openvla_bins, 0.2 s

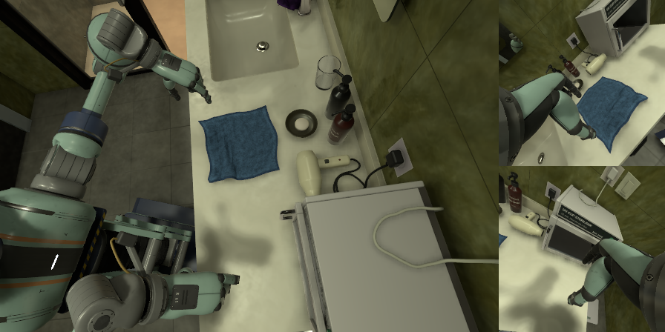R -72 222 487, 10 29 95, 99 4 -11, 51, tips 15 1 124, 15 91 125, 6 44 75, -10 40 66. L -154 -185 666, 11 33 94, -98 -14 16, 51, tips 15 -1 124, 16 -92 125, 6 -44 75, -10 -40 66. Camera 774, -11 -32 -94

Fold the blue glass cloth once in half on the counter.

122 102 156 131 121 109 99 128 134 128 128 123 128 128 128 128 128 128 128 126 128 147 124 126 126 101 128 123 128 128 133 128 128 128 128 128 128 128
